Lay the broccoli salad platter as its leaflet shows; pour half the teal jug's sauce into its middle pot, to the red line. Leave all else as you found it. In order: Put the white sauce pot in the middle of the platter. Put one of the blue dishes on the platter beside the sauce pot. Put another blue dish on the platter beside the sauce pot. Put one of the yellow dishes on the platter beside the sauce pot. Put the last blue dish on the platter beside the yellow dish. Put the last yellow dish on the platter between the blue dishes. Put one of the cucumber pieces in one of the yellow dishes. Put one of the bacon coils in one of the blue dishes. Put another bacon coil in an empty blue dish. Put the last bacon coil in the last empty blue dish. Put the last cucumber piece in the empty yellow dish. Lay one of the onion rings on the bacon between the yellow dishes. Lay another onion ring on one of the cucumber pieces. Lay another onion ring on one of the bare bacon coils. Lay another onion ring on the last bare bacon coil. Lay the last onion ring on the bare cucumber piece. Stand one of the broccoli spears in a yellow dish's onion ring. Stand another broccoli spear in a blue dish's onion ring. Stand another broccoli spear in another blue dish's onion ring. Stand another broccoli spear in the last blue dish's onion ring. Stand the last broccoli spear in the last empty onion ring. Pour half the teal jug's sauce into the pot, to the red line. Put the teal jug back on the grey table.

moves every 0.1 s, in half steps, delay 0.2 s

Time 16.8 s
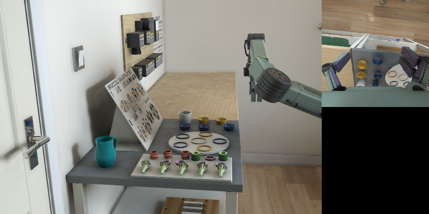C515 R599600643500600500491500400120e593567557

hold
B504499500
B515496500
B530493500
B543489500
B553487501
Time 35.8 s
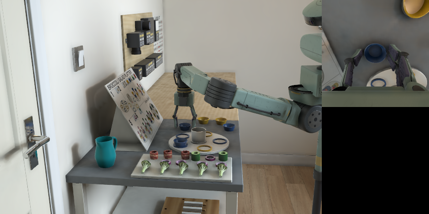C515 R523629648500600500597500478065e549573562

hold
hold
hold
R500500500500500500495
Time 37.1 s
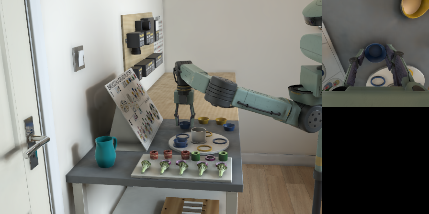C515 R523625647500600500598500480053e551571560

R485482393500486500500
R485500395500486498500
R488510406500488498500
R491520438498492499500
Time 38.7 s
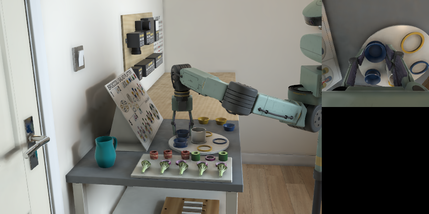C515 R519626616500600500600500495053e561573536

hold
hold
R500500500500500500510
hold
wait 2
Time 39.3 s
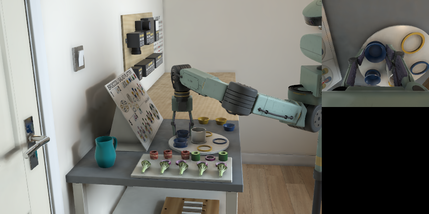C515 R519626616500600500600500495063e561573536

hold
hold
R500484500500500500504
R503466503
R515458529500504500500
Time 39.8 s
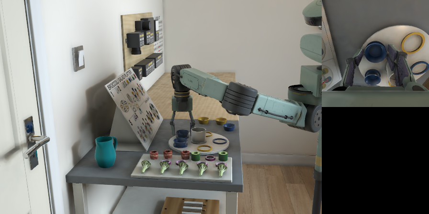C515 R519624616500600500600500495064e561572536

R531460561500508500500
R545476586500508500500
R555490600500508500500e468498571
R558498607500508498500e461514579
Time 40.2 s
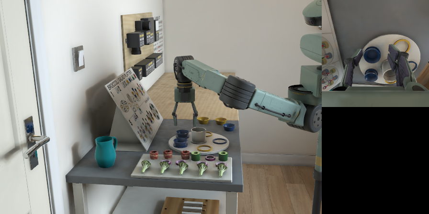C515 R526617630500600500600500490068e558567544

R559500609500510498500e466508588
R558502607500510500500e476498590
R556502604500508500500
R552510599502508500500
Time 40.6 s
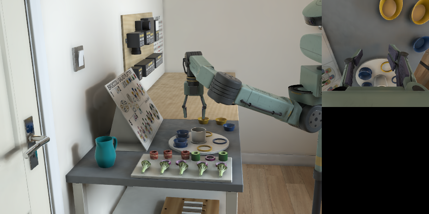C515 R537617650500600499599500484068e551568562

R545520584502508500500
R529528555502506500500
R514530525502504501500
R504520507
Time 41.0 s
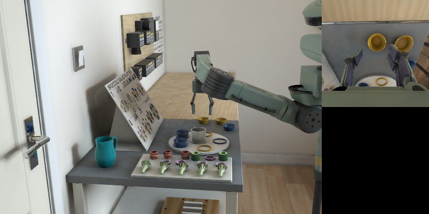C515 R546621668500600499598499479068e549569579

hold
R500500500
hold
R500502500
R500512500
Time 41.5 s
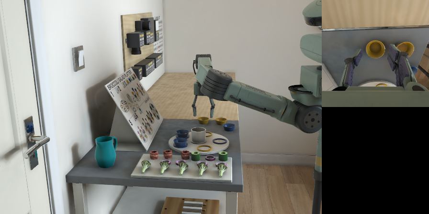C515 R547623669500600500598500478068e548570579

R500522500
R500526500
R500526500
R500516500
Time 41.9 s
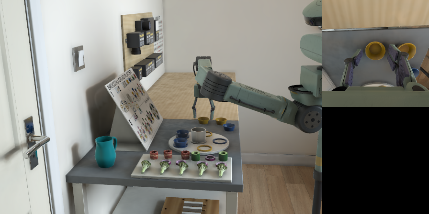C515 R547627669500600500598500478068e548572579

hold
hold
R500500500500500500482
hold
hold
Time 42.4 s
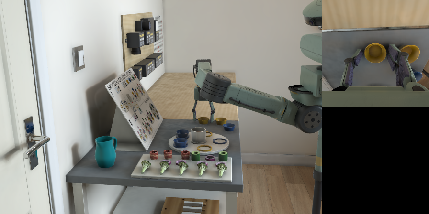C515 R547629669500600500598500478066e547573579

hold
hold
hold
hold
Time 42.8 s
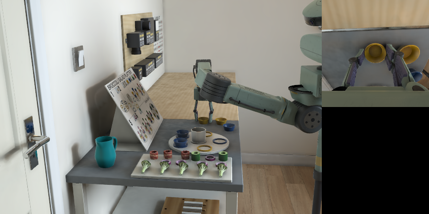C515 R547629669500600500598500478053e547573579

R500500500500500500495
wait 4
R500484498
R500464490
R498450464
R494448432
R491462403
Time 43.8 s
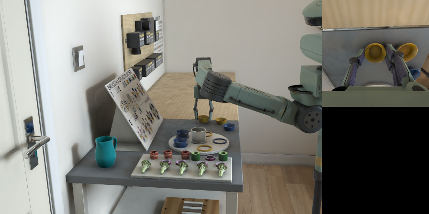C515 R547623666500600500598500478053e549570576

R491482385
R492494379
R491500377
R491508383
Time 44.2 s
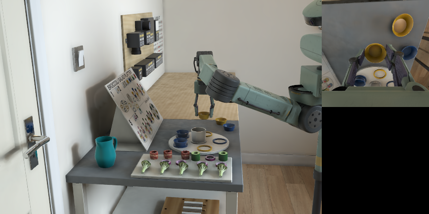C515 R545617646499600501598501478053e554569553

R492514397
R494522430
R498526464498500499500
R499520488
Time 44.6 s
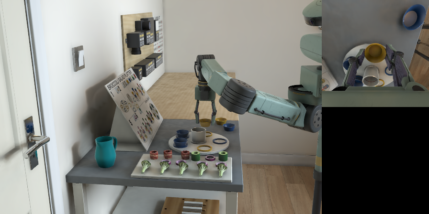C515 R544620621500600501598501478053e562573533

hold
R500500500
hold
hold
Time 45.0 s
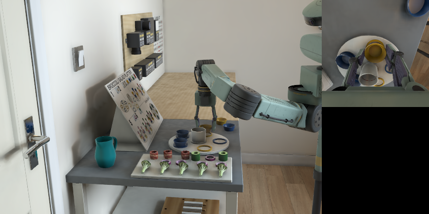C515 R544622620500600500598500478053e562574532

R500506500
R498514500
R498518500
R500516500
R502510500
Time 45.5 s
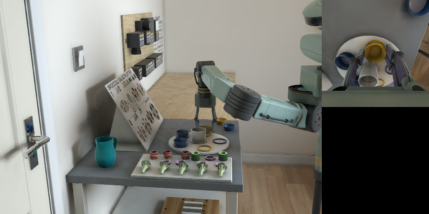C515 R544625620500600500598500478053e562576532

hold
hold
R500500500500500500511
hold
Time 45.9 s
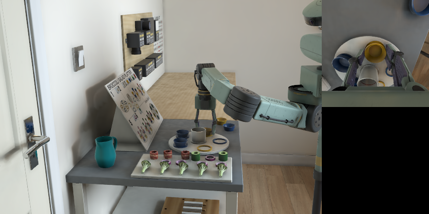C515 R544626620500600500598500478053e562576532

hold
hold
hold
hold
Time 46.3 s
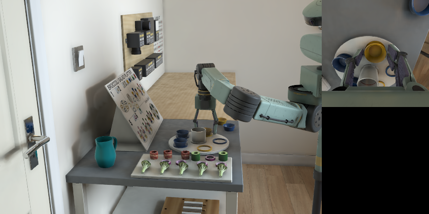C515 R544626620500600500598500478064e562576532

R500482500500500500504
R505464503
R530458522
R557462542
R580476559
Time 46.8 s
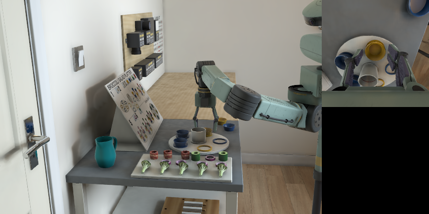C515 R545621620500600500598500478068e562573534

R592492568
R594508568500502498500e467492569
R581520557e461518569
R554528538e472520548
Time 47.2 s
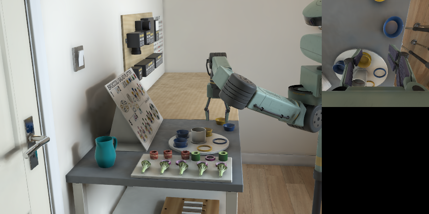C515 R565618635500600499597500478068e557567546

R527530520
R510520508
hold
hold
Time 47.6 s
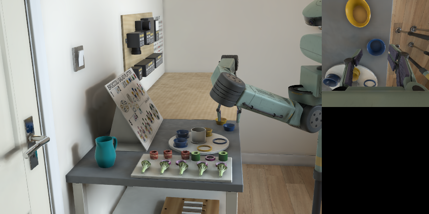C515 R573623641500600499597500477068e553569553

hold
R500512500
R500524502
R500528502
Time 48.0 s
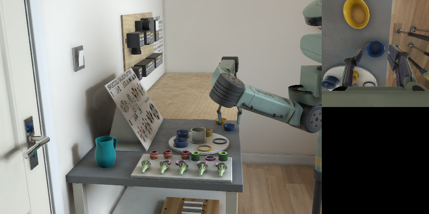C515 R572624641500600500597500477068e553570553

R500524500
R500516500
R500506500
hold
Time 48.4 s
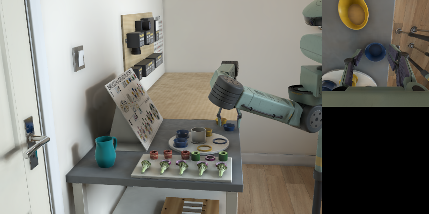C515 R573629641501600500597499477068e552572553

R500500500500500500481
hold
hold
hold
